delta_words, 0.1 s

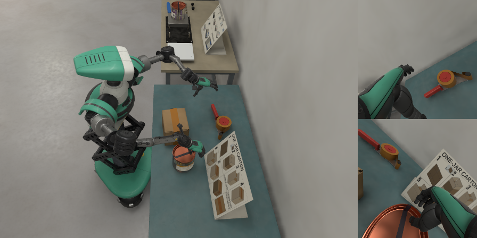R 149 1312 831, 0 100 0, 98 0 18, 34, tips 15 23 125, 21 71 125, 4 71 126, -13 72 122, -28 73 109. L 221 1165 1196, 16 99 6, -96 17 -22, 96, tips 15 29 113, 21 -122 113, 4 -123 115, -12 -123 111, -29 -119 90. Base. Camera 2209, 3 77 64, 100 -4 0

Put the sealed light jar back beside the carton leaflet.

R left 2 up 40 tipaway 0 open 1t500500500i500500500m500500500r500500500l500500500 L right 0t499500500i500500500m500500500r500500500l500500500 B500500500
